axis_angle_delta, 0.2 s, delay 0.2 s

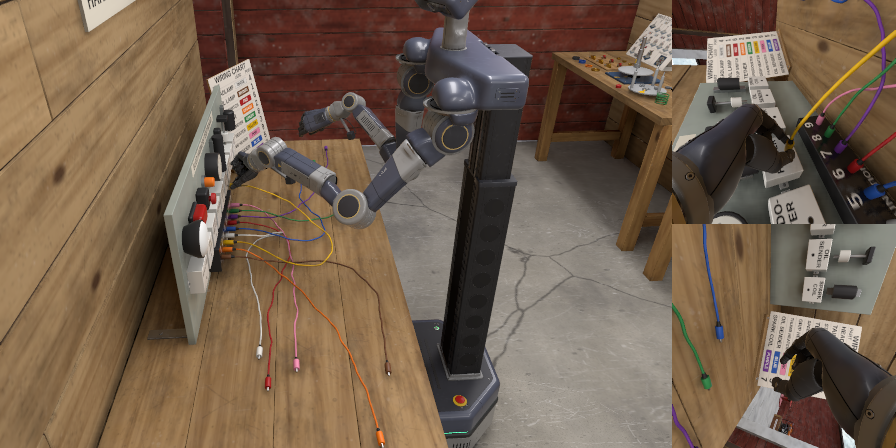R 422 -489 971, 33 -69 -64, 90 43 1, 13, tips 15 27 124, 15 67 125, 6 43 74, -10 40 66, -21 40 59. L 647 -80 977, 71 -5 -70, 6 100 -1, 3, tips 16 -34 124, 16 -58 126, 7 -45 64, -10 -43 57, -22 -41 52. Base. Camera 424 1415 1733, -5 -85 -52, -100 6 0

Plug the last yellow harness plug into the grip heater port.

right position: 0.0 0.0 0.0; gripper: 1.3; thumb: 0.0 0.0 0.0; index: 0.0 -0.1 0.0; middle: 0.0 0.0 0.0; ring: 0.0 0.0 0.0; little: 0.0 0.0 0.0
left position: 0.6 0.1 0.1; gripper: 0.0; thumb: 0.0 -0.7 -0.2; index: 0.1 0.6 -0.2; middle: 0.0 0.0 0.0; ring: 0.0 0.0 0.0; little: 0.0 0.0 0.0
base: 0.0 0.0 0.0
